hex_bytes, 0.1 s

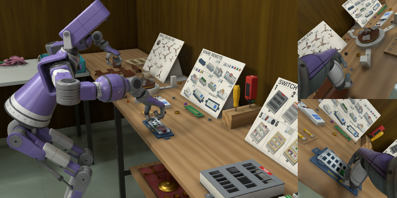R 15 653 1518, 5 99 -9, 91 -1 41, 7, tips 18 31 106, 18 63 108, 6 44 70, -10 40 62. L -244 579 2298, -1 100 -1, -100 -1 2, 11, tips 17 -29 107, 18 -65 108, 6 -44 74, -10 -40 66. Base. Camera 696, -1 34 94, 100 3 0

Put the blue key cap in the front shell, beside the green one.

7DE78D72480781A7FFEC380080080080080080080080080080080080077D6DF8527F7808838E36800800800800800800800800800800800800800800800
